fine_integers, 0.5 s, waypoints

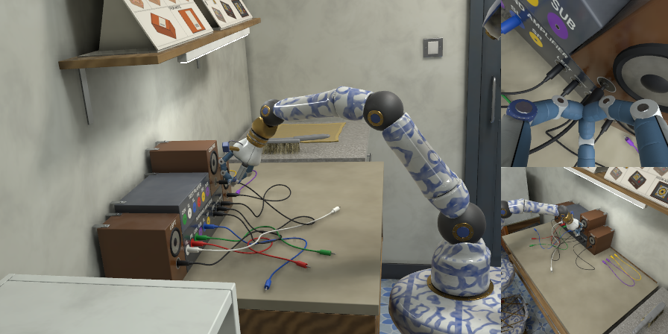R 702 -78 137, 58 6 -81, 38 -90 20, 0, tips 0 -9 133, 6 3 130, -6 6 134. Base. Camera 58 1396 687, 35 -89 -30, -94 -34 -8
70201,-7781,13651,28390,6745,9406,35,0,-905,13333,612,258,13038,-614,636,13443,0,0,0

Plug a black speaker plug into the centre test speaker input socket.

71017,-7954,13177,28372,6745,9430,0,0,82,12642,-305,-150,12407,678,-367,12243,5,28,0
